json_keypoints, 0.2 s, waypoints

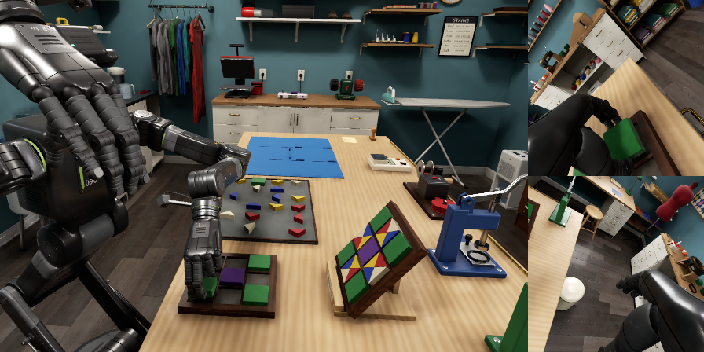R 556 -398 417, 0 0 -100, 100 0 0, 96, tips 15 -12 123, 21 106 124, 4 106 125, -13 107 122, -28 104 102. L 488 -128 48, 17 -6 -98, -35 93 -12, 48, tips 16 -14 124, 24 -77 125, 6 -77 125, -10 -42 56, -22 -42 51. Camera 854 -631 540, -38 85 -36, 91 41 2
{"right": {"points": [556.0, -398.5, 537.1, 498.1, -398.2, 417.0, 614.1, -398.4, 417.2], "thumb": [14.9, -12.0, 123.1], "index": [21.1, 105.6, 124.2], "middle": [3.9, 106.3, 125.3], "ring": [-12.5, 106.7, 121.6], "little": [-28.2, 104.3, 102.2]}, "left": {"points": [467.7, -120.0, 166.3, 476.1, -95.8, 44.2, 500.0, -159.5, 52.4], "thumb": [15.5, -13.5, 124.3], "index": [24.0, -77.0, 125.2], "middle": [6.3, -77.0, 125.3], "ring": [-10.4, -42.4, 55.9], "little": [-21.9, -42.1, 51.1]}}

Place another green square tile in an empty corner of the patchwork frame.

{"right": {"points": [556.1, -398.0, 537.2, 498.3, -398.1, 417.1, 614.3, -398.1, 417.2]}, "left": {"points": [465.0, -118.0, 158.2, 475.9, -101.6, 36.8, 494.8, -151.7, 43.7], "thumb": [16.4, -26.4, 123.1], "index": [22.8, -70.9, 125.2], "middle": [6.2, -70.8, 124.0], "ring": [-9.7, -41.9, 56.2], "little": [-21.6, -42.1, 51.1]}}
